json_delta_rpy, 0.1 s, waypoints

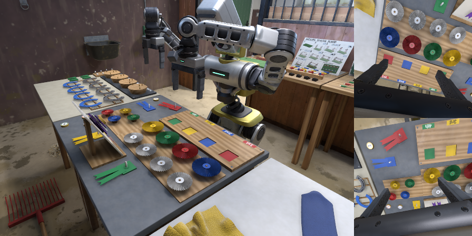R 346 -209 294, 0 0 -100, 0 100 0, 110. L 449 124 273, 0 0 -100, 0 -100 0, 110. Base. Camera 962 643 537, -59 -66 -45, -74 67 0

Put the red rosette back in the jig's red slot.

{"right": {"position": {"x": -0.3, "y": 0.2, "z": 0.2}, "rotation": {"roll": -0.1, "pitch": 0.0, "yaw": 0.0}}, "left": {"position": {"x": -0.4, "y": 0.2, "z": 0.2}, "rotation": {"roll": -0.1, "pitch": -0.1, "yaw": 0.0}}, "base": {"forward": 3.0, "left": 0.0, "turn_left": -2.0}}
